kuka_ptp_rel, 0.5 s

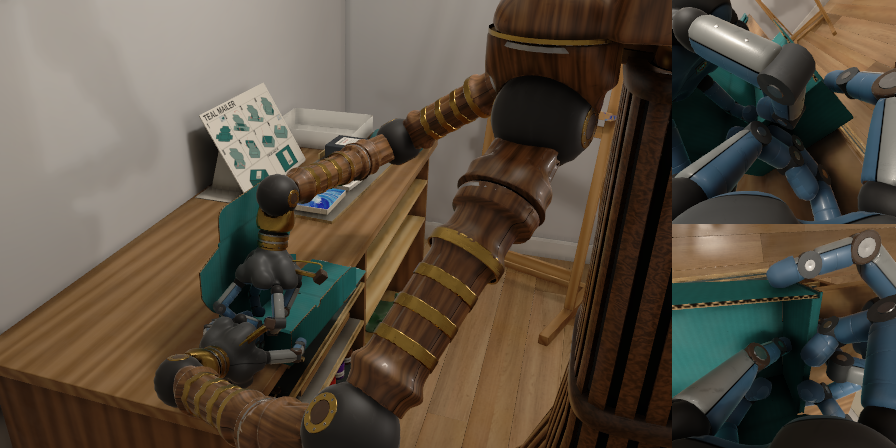R joints 25 55 -94 102 58 -76 35, 563 128 39, 2 31 -95, 74 63 22, 14, tips 0 1 178, 35 1 130, 1 35 130, -34 0 132. L joints 73 54 -113 90 131 -58 -11, 555 127 43, -5 -95 -31, -100 5 0, 155, tips 0 73 177, -28 0 106, 1 -101 179, 15 0 137. Torso joints 347. Base. Camera 41 1087 803, 32 -84 -43, -94 -35 0

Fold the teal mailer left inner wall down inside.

R: PTP_REL {A1 3.52, A2 4.43, A3 0.43, A4 6.61, A5 3.40, A6 -6.79, A7 2.46}
R: GRIP(4.6)
R: SET_thumb({thumb_x 0.0, thumb_y -2.0, thumb_z 2.2})
R: SET_index({index_x 0.2, index_y -1.7, index_z 1.8})
R: SET_middle({middle_x -0.7, middle_y -1.3, middle_z 1.2})
L: PTP_REL {A1 0.22, A2 0.06, A3 -0.10, A4 0.29, A5 -0.06, A6 0.08, A7 0.03}
L: GRIP(140.2)
L: SET_thumb({thumb_x 0.0, thumb_y -0.7, thumb_z 3.6})
L: SET_middle({middle_x -7.5, middle_y -6.0, middle_z -3.5})
